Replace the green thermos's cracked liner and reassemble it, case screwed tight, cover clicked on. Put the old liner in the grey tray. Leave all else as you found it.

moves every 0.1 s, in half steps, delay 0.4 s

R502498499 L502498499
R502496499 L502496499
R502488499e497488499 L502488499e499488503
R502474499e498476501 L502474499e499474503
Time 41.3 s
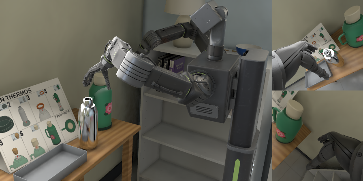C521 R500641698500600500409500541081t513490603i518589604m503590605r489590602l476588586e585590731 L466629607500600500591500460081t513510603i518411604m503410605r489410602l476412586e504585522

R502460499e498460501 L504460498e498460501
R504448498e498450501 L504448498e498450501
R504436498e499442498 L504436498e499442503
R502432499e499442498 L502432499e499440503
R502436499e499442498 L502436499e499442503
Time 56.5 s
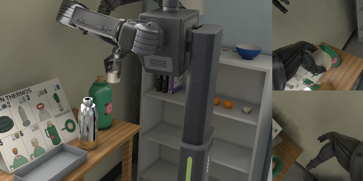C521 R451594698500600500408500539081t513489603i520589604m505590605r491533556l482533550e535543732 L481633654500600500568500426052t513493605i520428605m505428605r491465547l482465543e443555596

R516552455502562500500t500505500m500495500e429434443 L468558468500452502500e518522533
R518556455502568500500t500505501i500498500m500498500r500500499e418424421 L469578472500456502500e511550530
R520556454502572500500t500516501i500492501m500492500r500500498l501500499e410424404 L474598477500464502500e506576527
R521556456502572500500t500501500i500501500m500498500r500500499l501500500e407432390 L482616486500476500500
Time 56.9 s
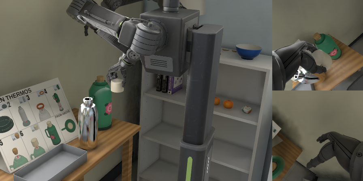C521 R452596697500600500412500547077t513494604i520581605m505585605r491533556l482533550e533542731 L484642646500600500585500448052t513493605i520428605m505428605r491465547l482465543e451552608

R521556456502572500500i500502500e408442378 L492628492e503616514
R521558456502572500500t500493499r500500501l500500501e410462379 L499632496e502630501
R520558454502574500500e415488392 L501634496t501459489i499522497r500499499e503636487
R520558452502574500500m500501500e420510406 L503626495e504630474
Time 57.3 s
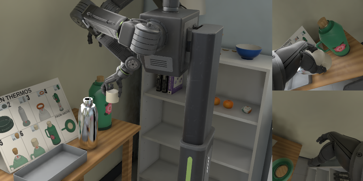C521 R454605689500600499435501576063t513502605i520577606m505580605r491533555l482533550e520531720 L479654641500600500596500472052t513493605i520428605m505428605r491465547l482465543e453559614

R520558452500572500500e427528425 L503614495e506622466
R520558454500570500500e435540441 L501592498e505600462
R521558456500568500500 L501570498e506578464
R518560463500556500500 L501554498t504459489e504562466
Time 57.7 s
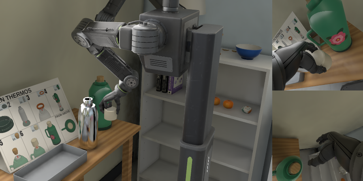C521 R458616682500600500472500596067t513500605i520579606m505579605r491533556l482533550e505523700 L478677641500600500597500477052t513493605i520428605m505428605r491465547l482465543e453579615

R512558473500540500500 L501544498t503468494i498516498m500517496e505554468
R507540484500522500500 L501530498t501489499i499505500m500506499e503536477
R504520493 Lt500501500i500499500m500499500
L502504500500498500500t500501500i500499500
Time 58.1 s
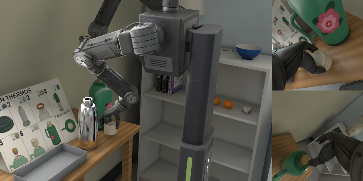C521 R461626675500600500514500599067t513499604i520579606m505580605r491533556l482533550e494529688 L478694640500600499597500477052t511493605i521429605m505428605r491464547l482465543e455597610

Lt500501500i500498500m500498500
Lt500501500i500498500m500498500
Lt500505499i500495500m500495500r500501501l500500501
Lt501509499i500490500m500490500l500500502
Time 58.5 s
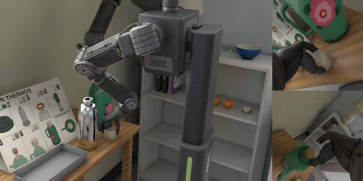C521 R462633671500600500531500595067t513499604i520579606m505580605r491533556l482533550e489535685 L478700640500600500597500477055t511495604i520428605m505427605r491464547l482465543e456604606

Lt502508500m500491500r500500504l500502504
Lt502504501m500496500r500501503l500501502
Lt501500501i499500500r500501506l501501504
R504498499 Lm500501500l501501503
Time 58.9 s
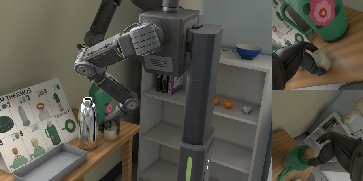C521 R462634672500600500531500595067t513499604i520579606m505580605r491533556l482533550e489535685 L478700640500600499598500478061t511498604i521425605m505424605r491464547l482465543e456605605

Lr500500504
L502500500l500500501
Ll500500501
hold
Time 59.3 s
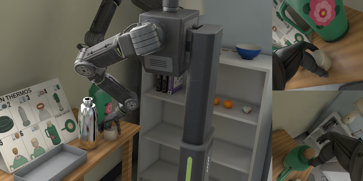C521 R462634671500600500531500595067t513499604i520579606m505580605r491533556l482533550e489535685 L478700640500600499598500478077t513505605i520416605m505416605r492466551l482466547e456605605

L502498500
hold
R501508498 L502484500e498482511
R499526496 L502462500e493456524
R499542496t500505500i500497500m500495500e481524480 L502432500e491422541
R500550498e480522466 L502404500e491394547
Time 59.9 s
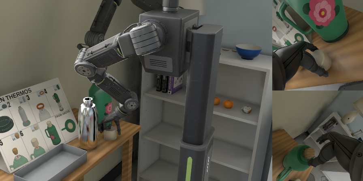C521 R462634672500600500531500595067t513499604i520579606m505580605r491533556l482533550e489535685 L478700640500600499598500478075t513505605i520417606m505417605r492466555l482467550e456605606

R502550500t500505500i500497500m500495500e479516456 L500384498e490374544
R502548500t500505500i500497500m500495500e480520459 L500374498500502500500e491368531
R501538498t500505500i500497500m500495500e483522473 L491372496500506500500e483372506
R501522498t500505500i500497500m500495500e491516488 L478374495498512500500e467384473
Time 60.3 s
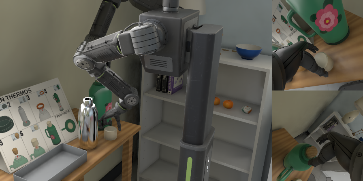C521 R462638671501600500531500595063t513502604i520577606m505577605r491533556l482533550e487537684 L478693641500600500598500478075t513505605i520417606m505417605r492466555l482467550e455599609

Rt500505500i500497500m500495500e495508495 L459380493498522500500t500496500i500504500m500505500e451398431
Rt500499500i500497500m500499500 L442392491498532500500e443404406
R500502498t500499500i500497500 L427408488500540500500t500497500i500504500m500505500e445412388
R500504498i500496500m500501500 L421424488500544500500t500497500i500504500m500505500e447430369
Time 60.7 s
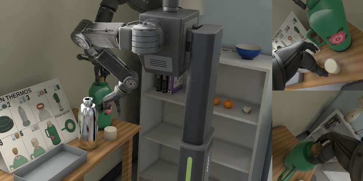C521 R462646671501600500532500595052t513507604i520574606m505571605r491533556l482533550e484540678 L477672640500600500597500476075t513505605i520417606m505417605r492466555l482467550e453577614

R502504500500488500500e499506506 L417436489500546500500t500497500i500504500e455448359
R504502499500464500500t500507500m500496500e504508526 L417444489500546500500t500497500m500502500e463466352
R504500499500434500500t501523497i499490499m500489498r500500498l500500498e508516553 L417448489502544500500t500501500i500499500e474474352
R504500499498406500500t502536490i499483497m500482495e516528585 L417448489502544501500t500492500i500504500m500505499r500500499l500500499e485482358
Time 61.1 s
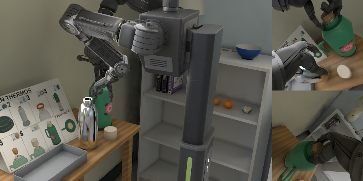C521 R462647671500600500531500595051t513507604i520570606m505570605r491533556l482533550e483541677 L467655639500600500591499458066t513501605i520422606m505422605r492466555l482467550e444561601

R502500500498386500500t501539488i499480496m500481494r500500497l501500498e526532601 L417450489502544501500t500499500i500501500m500501500r500501500l501500500e496486369
R502500500499374502500t500540486i499478495m500479493l501501498e537540617 L418450490500546500500t500495500i500502500m500502500r500501500e506486384
R502500500499370502500t499540486r500500498e551538620 L418450490500546500500t500502500i500499500m500497501r500500501e510482403
R502498500499370502500m500479494r500500498l500500498e562528615 L416450491500546500500m500498500e514476427
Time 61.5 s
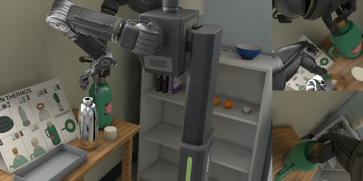C521 R462647671501600500508500600046t516510605i519569606m505569605r491533555l482533549e484542681 L452645637501600499577499436061t513498605i520424606m505425605r492466555l482467550e438553577

R504500499498370500500r500500498l500500498e580534623 L420452490500542500500e517468449
R504500501498370500500e603546632 L428456490502540500500e517460476
R504500501498370500500t504541486i498480496r500500498l500500498e621558632 L445464494502530501500e515462492
R505500503499370502500e625556614 L467476499e509474502
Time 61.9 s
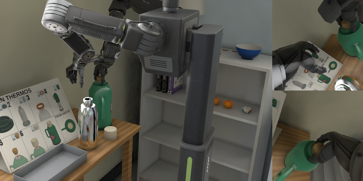C521 R462647671501600500440500580045t513511605i520567605m505568605r492533552l482534547e489548698 L438637635500600499557499418056t513495605i520426606m505426605r492467556l483467550e438550557

R505500503499374502500e610542585 Le503490503
R503500503498380500500r500501498l500501499e577520550
R500500502498398500500e540492521
R500500502497422503500
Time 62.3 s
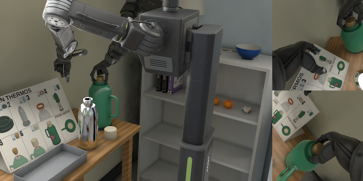C521 R462647671502600500402502517045t511510605i520567605m505568605r492533550l482534545e504554719 L426630633501600500538500408058t513496605i520426606m505426605r492466556l483467550e441544550

R500500502497444503500e486464485
R500500502498456500500e474458475
R500500502500460498500e474464477
R500500502500462500500e479480482
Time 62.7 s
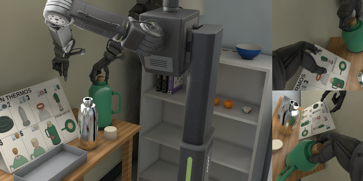C521 R462647671501600501412501453045t513510605i521567605m505568605r492534548l482535543e518558730 L425630633500600500537500407058t513496605i520426606m505426605r492466556l483467550e441543550

R498500500500464502500e499508502
R498500500500464502500
R500500500500464500500
R502500500498464500500
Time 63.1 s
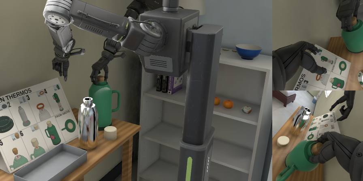C521 R462647671501600500428501430045t513511605i521567605m505568605r492534548l482535543e516552727 L425630633500600500537500407058t513496605i520426606m505426605r492466556l483467550e441543551

R502500500498464500500
R502500500498448500500
R500498500500426500500
R501498498498402499500e466556485
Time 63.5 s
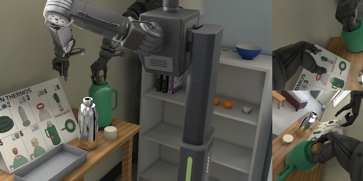C521 R462647671500600501444501417045t514510605i521567605m505568605r492534548l482535543e517556729 L425630633500600500537500407058t513496605i520426606m505426605r492466556l483467550e441543551

R500498498498386499500
R500498498498376499500
R500498498498372500500e415516444
R501498498498370500500e406490432
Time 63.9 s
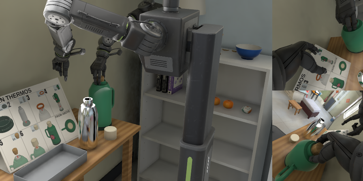C521 R462647671500600501475501403045t514510605i521567605m505568605r492534548l482535543e520567732 L425630633500600500537500407058t513496605i520426606m505426605r492466556l483467550e441543551

R501498496500370500500e400466416
R501498496500370500500e402446404
R499498496500372498500e407430390
R500498498501388498500e424430395
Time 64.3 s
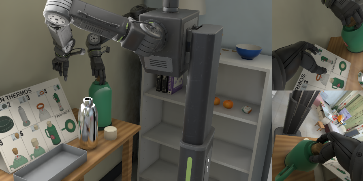C521 R462646671500600500544500410045t514511605i521567605m505568605r492534548l482535543e509573726 L425630633500600500537500407058t513496605i520426606m505426605r492466556l483467550e442543551

R500498498502410500500e444444410
R502498500502440500500
Re482484465
hold
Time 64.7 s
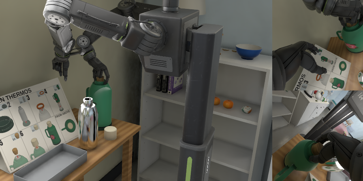C521 R462646671500600499593500464045t514510605i521567605m505568605r492534548l482535543e494565711 L425630634500600500537500407058t513496605i520426606m505426605r492466556l483467550e441543551

hold
hold
L504498499
hold
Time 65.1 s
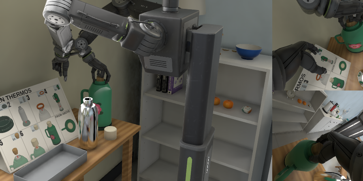C521 R462646671500600500600500497045t514511605i521567605m505568605r492534548l482535543e487558700 L425630633500600500537500407058t513496605i520426606m505426605r492466556l483467550e441543551

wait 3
R502498500500498500500t500528493i498486498m500486497r500501500 L504498499
Rt500507500i499497500m500497500r500501500
R501496498t500499500i500501500m500501500r500499500
R501494498t500499500i500501500m500501500r500499500 L504500499
R502492500500502500500t500499500i500501500m500501500
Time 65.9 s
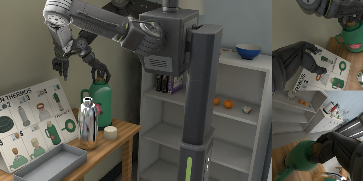C521 R462646671500600500600500497045t514510605i521567605m505568605r492534548l482535543e487557700 L425630633500600500537500407058t513496605i520426606m505426605r492466556l483467550e442543550

R502490500500510500500t500498500i500502500m500502500
R502492500500530500500t499493499i500506500m500506500r500500501l500500501
R502494500500554500500t499490499i499512499m500512499r500500502l500499503
R504498501500582500500i499510500m500509500r500501504
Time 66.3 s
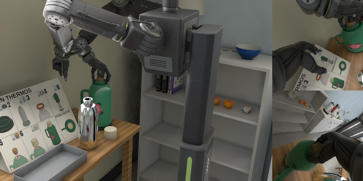C521 R462646671500600500600500498050t515508605i521570605m505571606r492534548l482535543e487557699 L425630633500600500537500407058t513496605i520426606m505426605r492466556l483467550e442543550

R502498501500604500500t499497500i499503500m500504500r500500503l501498503e548528573
R504500501500620500500i500498500m500498500l501499503e569548595
R504500501500626500500r500500502l501499502e588560603
R505498503498630500500i500499500r500500502e599562600
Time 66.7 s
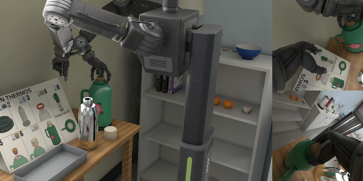C521 R462645671500600500598500478067t514500604i520580605m505580605r492534549l482534545e488557702 L425630633500600500537500407058t513496605i520426606m505426605r492466556l483467550e442543550

R503496503498630500500l500500501
R502496501498628500500r500500502
R502498500498624500500l500500501
R501498498499618502500e566480536
